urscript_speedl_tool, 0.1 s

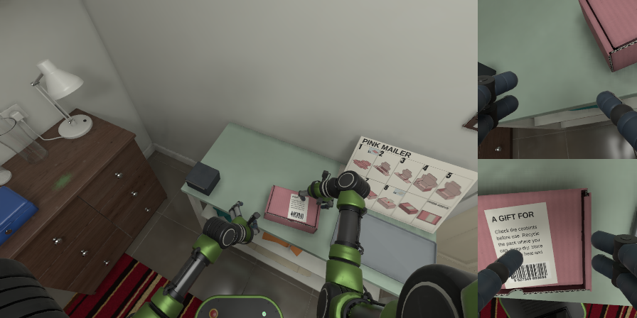R 291 855 393, 6 99 13, 96 -2 -30, 60, tips 0 -40 146, 12 37 147, -12 38 147. L 22 849 337, 16 66 74, 69 46 -56, 69, tips 0 44 145, 12 -42 147, -12 -42 146. Base. Head 0 54. Camera 987, -1 82 57, 100 1 0

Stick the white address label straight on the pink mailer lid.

speedl(in_tool([-0.069, 0.187, -0.068, 0.05, 0.45, 0.03]), a=5) # right
rq_move(114) # right
set_thumb([0.000, 0.000, 0.000]) # right
set_index([0.000, 0.000, 0.000]) # right
set_middle([0.000, 0.000, 0.000]) # right
speedl(in_tool([0.000, 0.000, 0.000, 0.00, 0.00, 0.00]), a=5) # left
rq_move(114) # left
set_thumb([0.000, 0.000, 0.000]) # left
set_index([0.000, 0.000, 0.000]) # left
set_middle([0.000, 0.000, 0.000]) # left
set_base([0.000, 0.000, 0.00])
set_head([0.00, 0.00])
